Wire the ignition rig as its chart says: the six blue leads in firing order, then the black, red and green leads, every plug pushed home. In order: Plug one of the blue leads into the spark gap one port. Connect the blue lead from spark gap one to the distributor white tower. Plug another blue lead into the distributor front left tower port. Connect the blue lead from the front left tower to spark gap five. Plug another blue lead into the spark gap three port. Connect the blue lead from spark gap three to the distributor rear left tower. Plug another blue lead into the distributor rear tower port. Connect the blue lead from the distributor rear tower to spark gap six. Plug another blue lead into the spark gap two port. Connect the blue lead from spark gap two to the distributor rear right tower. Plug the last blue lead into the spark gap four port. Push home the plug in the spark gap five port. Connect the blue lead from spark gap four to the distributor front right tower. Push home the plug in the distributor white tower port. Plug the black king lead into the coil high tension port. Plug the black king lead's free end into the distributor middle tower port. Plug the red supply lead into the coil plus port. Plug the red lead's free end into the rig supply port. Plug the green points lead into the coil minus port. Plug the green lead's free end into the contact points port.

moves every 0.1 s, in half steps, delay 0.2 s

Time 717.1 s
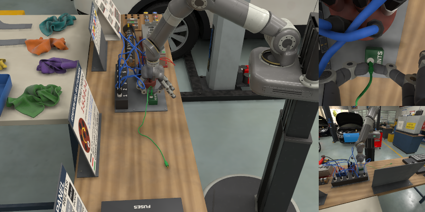C537 R497777649500600505599500511006t500482657i530608670m500511660r470607671e542630603

R500482500i500498501
Ri500496502
Ri500498501
Ri500497502
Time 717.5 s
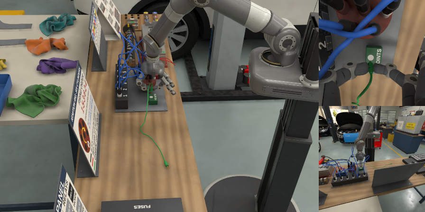C537 R497773649500600505599500511006t500482657i530607670m500511660r470605672e543627602

Ri500496502
R504498500
R512498501i500499501
R526496504i500498501
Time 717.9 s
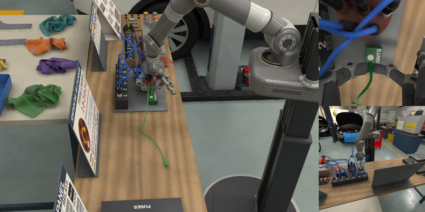C537 R497773649500600505599500511006t500482657i530603673m500511660r470605672e543627602

R546492506
R562490512i500502499
R575488521498502501500i500501499
R580486532497504499500
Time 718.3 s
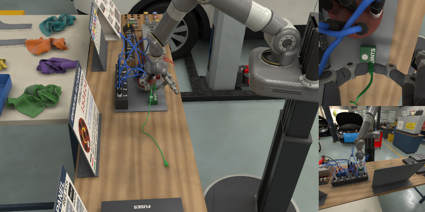C537 R503772649500600505599500511006t500482657i530599675m500511660r470605672e545624603

R579484544499506498500i500501499
R567486556499506498500i500499500
R544488573500508500500i500497501
R521490591499508498500e508502562
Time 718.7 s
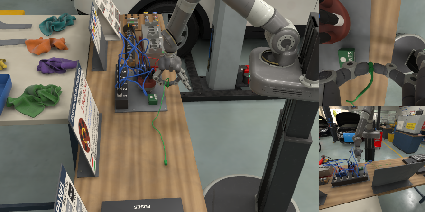C537 R520769656500600505600500509006t500482657i530601674m500511660r470605672e551615611

R505492605497508499500i500496502e502514563
R497492606497510499500i500496501e495524557
R491494598499510498500e492528550
R479494584500506500500e489532538
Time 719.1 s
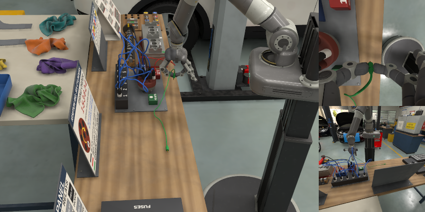C537 R526766675500600504600500503006t500482657i530598675m500511660r470605672e553615624

R461498559500504500500e482538519
R445500538501502497500e476540506
R435500522e473542499
R443500515501500497500e477538497
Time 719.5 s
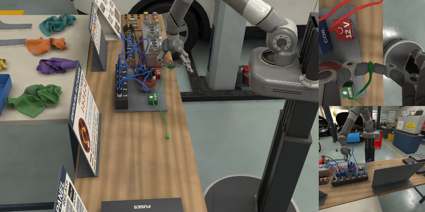C537 R521765694501600502600499497006t500482657i530594676m500511660r470605672e550623633

R461502511
R476500506
R490500502
hold
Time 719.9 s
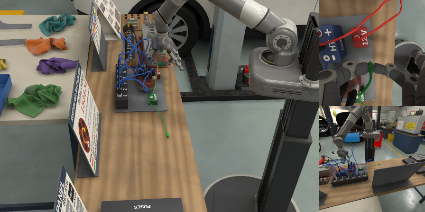C537 R509766697504600503600496497006t500482657i530594676m500511660r470605672e545631633

hold
hold
hold
hold
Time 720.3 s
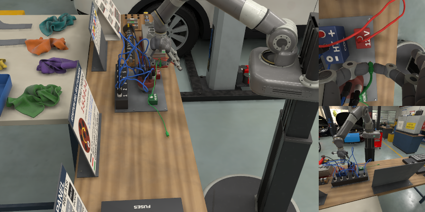C537 R508766698504600503600497497006t500482657i530594676m500511660r470605672e545632633

hold
hold
hold
R491500500
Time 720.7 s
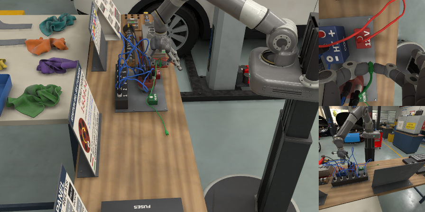C537 R508766698503600503600497497006t500482657i530594676m500511660r470605672e545631633

R480500500499500498500
R464502498
R452504500501500497500
R445504499501500497500
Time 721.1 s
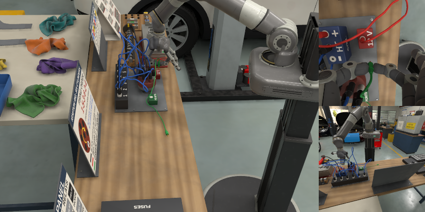C537 R505766698504600503600496497006t500482657i530594676m500511660r470605672e544633632

R445504499
R452504500
R458504499500500500500
R462504499
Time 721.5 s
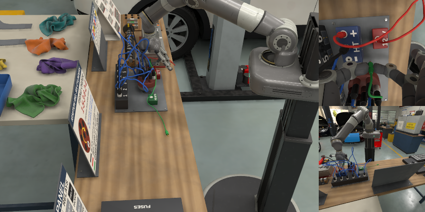C537 R493767697506600503600494497006t500482657i530594676m500511660r470605672e541641632

R465504500
R465502500
R469502499
R476502500
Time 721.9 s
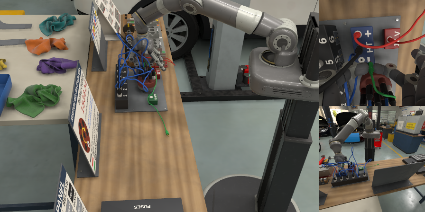C537 R485767697506600503600494497006t500482657i530594676m500511660r470605672e539647633

R485502500
hold
hold
hold
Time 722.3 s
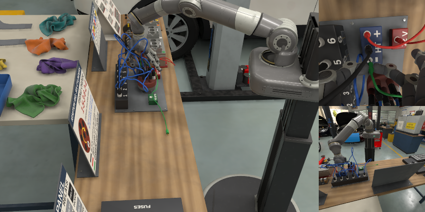C537 R480768697506600503600494497006t500482657i530594676m500511660r470605672e538652634

hold
hold
R497504499500500496500
R497508497499500494500
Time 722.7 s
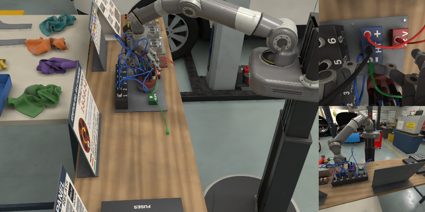C537 R481768697505600503600495497006t500482657i530594676m500511660r470606672e538651634

R497508497
R500508500
R502506499
R500506500
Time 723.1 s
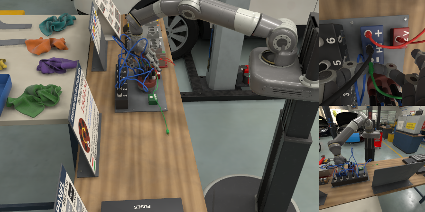C537 R480769697508600503600492498006t500482657i530594676m500511660r470606672e537654634

R500508500
R500510500
R500510500
R500510500
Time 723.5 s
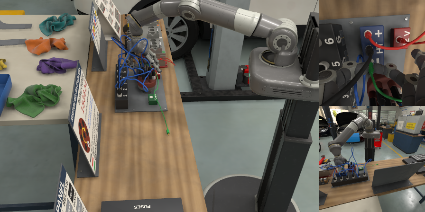C537 R480771697508600503600492497006t500482657i530594676m500511660r470606672e537655634

hold
hold
hold
hold
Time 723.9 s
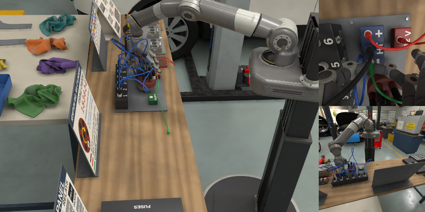C537 R480772697508600503600492497006t500482657i530594676m500511660r470606672e537656634

hold
hold
hold
hold
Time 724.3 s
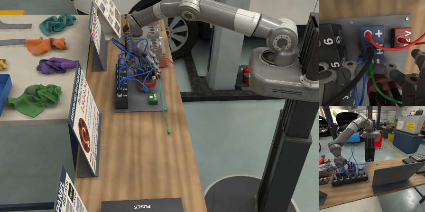C537 R480772697508600503600492497006t500482657i530594676m500511660r470606672e537656634

hold
hold
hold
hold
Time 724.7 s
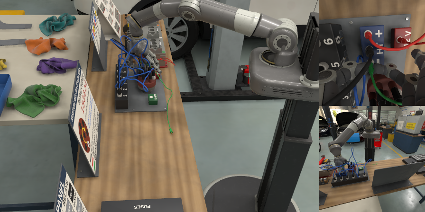C537 R480772697508600503600492497006t500482657i530594676m500511660r470606672e537656634

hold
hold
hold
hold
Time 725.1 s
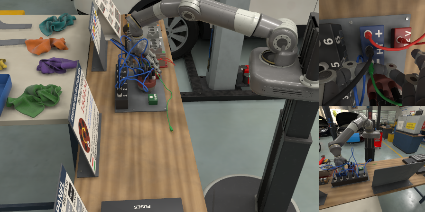C537 R480772697508600503600492497006t500482657i530594676m500511660r470606672e537656635

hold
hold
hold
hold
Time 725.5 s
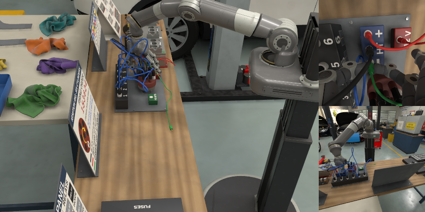C537 R480772697508600503600492497006t500482657i530594676m500511660r470606672e537656635

R500500500
R500494500
R500494500
R502496499
R502502499
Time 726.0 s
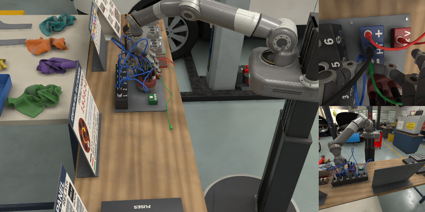C537 R480771697508600503600492497006t500482657i530594676m500511660r470606672e537656634

R500506500
R500508500
R500508500
hold
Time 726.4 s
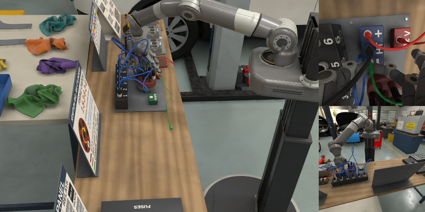C537 R480771697508600503600492497006t500482657i530594676m500511660r470606672e537655634

R500506500
hold
hold
R500510500
R500516500
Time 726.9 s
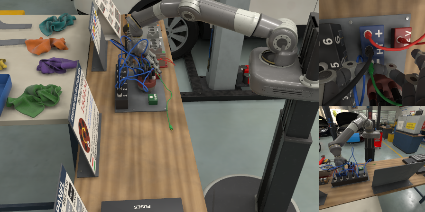C537 R480772697508600503600492497006t500482657i530594676m500511660r470606672e537656634

R500518500
R500520500
R502520499
R502524499
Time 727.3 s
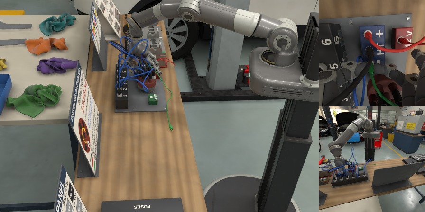C537 R480773697508600503600492497006t500482657i530594676m500512660r470606672e537657635

R500528500
R500530500
R502530499
R502534499
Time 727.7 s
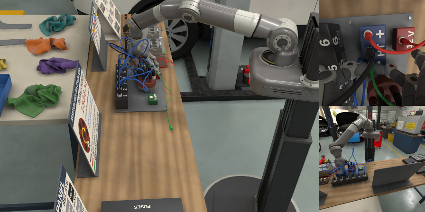C537 R480775697508600503600492497006t500483656i530594676m500512659r470606672e537659635

hold
hold
R502524499
R502514499
R502506499
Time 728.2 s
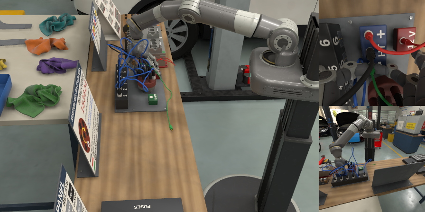C537 R480775697507600503600493497007t500483655i530594676m500513658r470606672e537659635

R502500499
R502498499501500497500
hold
Rt500512494i500499501m500478487r500501499
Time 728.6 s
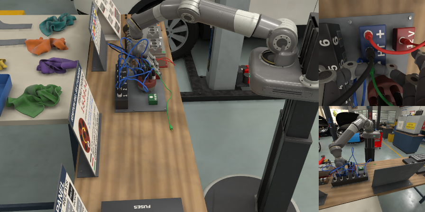C537 R480775697508600502600492497006t500483656i530594676m500512660r470606672e537658635

Rt500508496i500496502m500483491r500499500
Rt500507497i500497502m500486493r500502499
Rt500503498i500506497m500492495r500507495
Rt500497500i500517491m500503498r500519486
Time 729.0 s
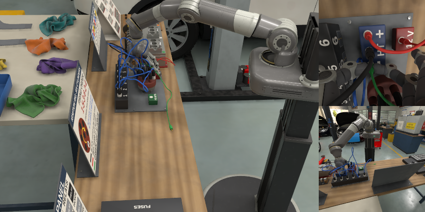C537 R480775697508600503600492497006t500482657i530593677m500512660r470603673e537658635

Rt500493502i500525486m500511500r500516489
Rt500492502i500520488m500512500
Rt500493501i500515489m500511501r500508494
Rt500494500i500511491m500504500r500506495
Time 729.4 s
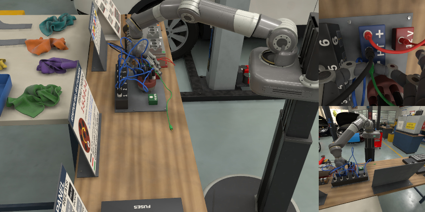C537 R480775697508600503600492497012t500480657i530606670m500515659r470611668e537658635

Rr500507494
hold
hold
hold
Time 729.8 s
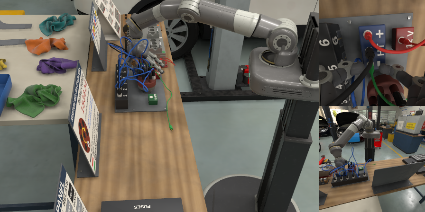C537 R480775697509600503600492497028t500473658i530623658m500524660r470621660e537658635

R500496500t500501500
R503490501
R503480501501500502500
R504472500t500501500
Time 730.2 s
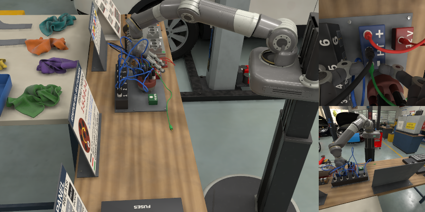C537 R480774697508600503600492497029t500472658i530625657m500524660r470625657e537658635

R507462501502498504500t500501500
R511458504500498504500t500502500
R517454503500500504500
R527456506501500506500t500501500
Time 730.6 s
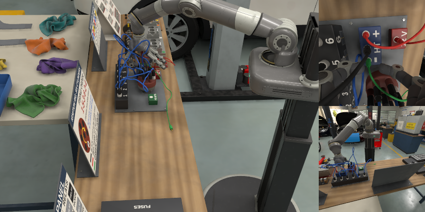C537 R482767697506600503600494498028t500473658i530625657m500524660r470625657e538652633

R537460505501500506500
R553468505500500504500
R565478504
R572486500500498500500
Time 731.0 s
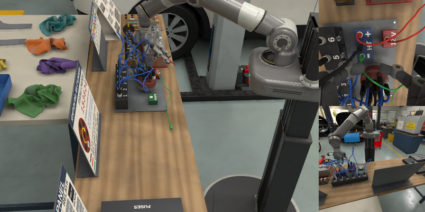C537 R488758698501600503600499498027t500474658i530625657m500524660r470625657e541639632

R575492497
R576494492499498498500
R573496491499498498500
R568498489499498498500
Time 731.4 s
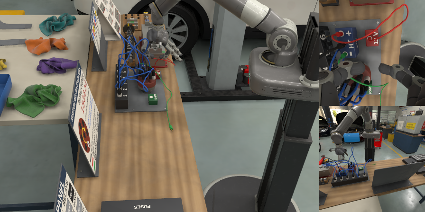C537 R504755698499600503600501499027t500474658i530625657m500524660r470625657e547627631

R551500490499498498500
R532500494
hold
R503500501
